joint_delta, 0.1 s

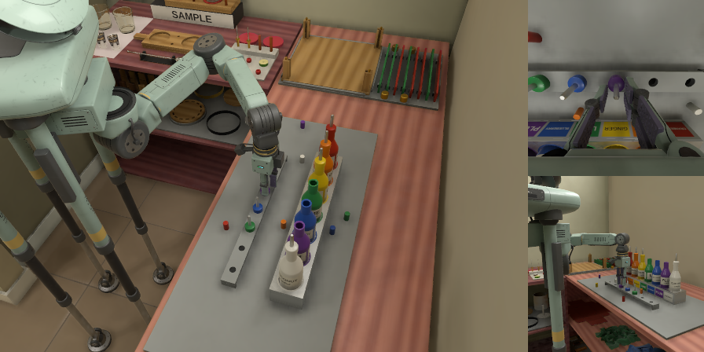R joints -49 100 81 123 77 91 128, 607 -98 69, 0 0 -100, 40 91 0, 27. Torso joints 609. Base. Camera 554 -883 981, 4 67 -74, 99 -10 -4

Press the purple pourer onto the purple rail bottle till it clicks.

R500501499500499500500473 B500500500
